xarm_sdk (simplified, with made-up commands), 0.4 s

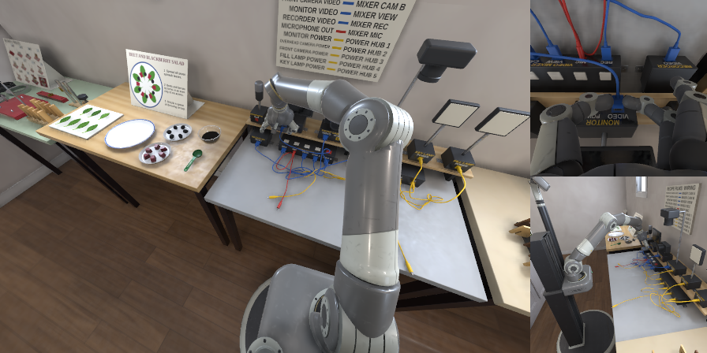R 746 304 126, 37 -2 -93, 12 99 3, 13, tips 0 -20 158, 30 94 177, 0 16 161, -30 94 176. Base. Head 16 52. Camera 13 178 701, 59 17 -79, 28 -96 0
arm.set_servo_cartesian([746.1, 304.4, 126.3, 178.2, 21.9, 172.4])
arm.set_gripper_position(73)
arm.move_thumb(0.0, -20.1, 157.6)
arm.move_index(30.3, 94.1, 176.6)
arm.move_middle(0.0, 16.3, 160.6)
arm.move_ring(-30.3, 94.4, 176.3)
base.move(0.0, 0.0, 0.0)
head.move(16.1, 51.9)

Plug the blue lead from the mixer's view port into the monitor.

arm.set_servo_cartesian([754.9, 303.6, 123.1, 177.9, 22.4, 172.3])
arm.set_gripper_position(0)
arm.move_thumb(0.0, -9.6, 152.2)
arm.move_index(30.3, 93.9, 176.7)
arm.move_middle(0.0, -0.6, 151.4)
arm.move_ring(-30.3, 94.6, 176.1)
head.move(16.2, 51.9)
